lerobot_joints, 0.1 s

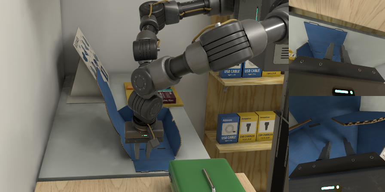R joints 81 2 -111 84 -58 -5 82, 483 15 896, 0 17 -99, -100 0 0, 40. L joints 88 43 -118 91 -46 12 49, 528 280 925, 0 -35 -94, 100 0 0, 21. Torso joints 847. Camera 644 1407 1515, -10 -94 -33, -99 10 1
{"right_j1.pos": 81.5, "right_j2.pos": 2.2, "right_j3.pos": -110.8, "right_j4.pos": 84.4, "right_j5.pos": -58.4, "right_j6.pos": -5.1, "right_j7.pos": 81.7, "right_grip.pos": 36, "left_j1.pos": 88.0, "left_j2.pos": 43.4, "left_j3.pos": -117.9, "left_j4.pos": 90.9, "left_j5.pos": -45.8, "left_j6.pos": 12.2, "left_j7.pos": 48.8, "left_grip.pos": 19, "t1.pos": 846.7}

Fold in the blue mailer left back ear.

{"right_j1.pos": 80.3, "right_j2.pos": 1.9, "right_j3.pos": -111.4, "right_j4.pos": 82.9, "right_j5.pos": -57.3, "right_j6.pos": -5.4, "right_j7.pos": 80.5, "right_grip.pos": 36, "left_j1.pos": 84.4, "left_j2.pos": 39.3, "left_j3.pos": -117.4, "left_j4.pos": 71.4, "left_j5.pos": -39.1, "left_j6.pos": 30.7, "left_j7.pos": 41.1, "left_grip.pos": 0, "t1.pos": 846.7}
